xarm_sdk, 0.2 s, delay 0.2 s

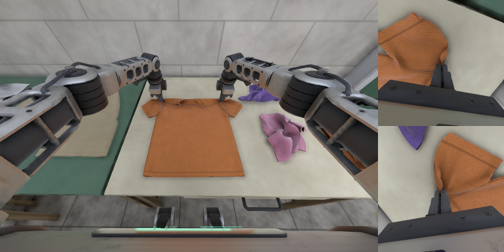R 641 -174 802, 16 0 -99, -99 0 -16, 3. L 643 151 801, 16 0 -99, 99 -1 16, 3. Base. Head 0 52. Camera 115 0 1242, 62 0 -79, 0 -100 0
right.set_servo_cartesian([641.4, -173.9, 802.2, -170.8, -0.2, -90.1])
right.set_gripper_position(26)
left.set_servo_cartesian([643.5, 151.3, 801.2, 171.0, 0.0, 89.6])
left.set_gripper_position(27)
base.move(0.0, 0.0, 0.0)
head.move(0.1, 52.0)

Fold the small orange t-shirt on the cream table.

right.set_servo_cartesian([641.4, -173.8, 800.2, -171.3, 0.3, -90.6])
right.set_gripper_position(281)
left.set_servo_cartesian([643.4, 152.6, 801.1, 170.5, 0.0, 89.6])
left.set_gripper_position(274)
